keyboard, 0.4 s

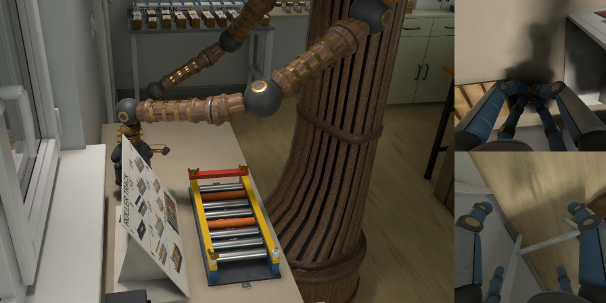R -295 1194 2042, 0 100 0, 55 0 -84, 195, tips 0 -110 179, 109 0 179, 0 109 179, -109 0 179. L -279 955 1344, 0 100 0, 73 0 -68, 13, tips 0 15 178, 18 0 178, 0 -17 178, -15 0 178. Base. Camera 1753, 2 51 86, 100 -3 0

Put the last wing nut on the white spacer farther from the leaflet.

L> d5 r10 w2 x12 ring -1 0 1
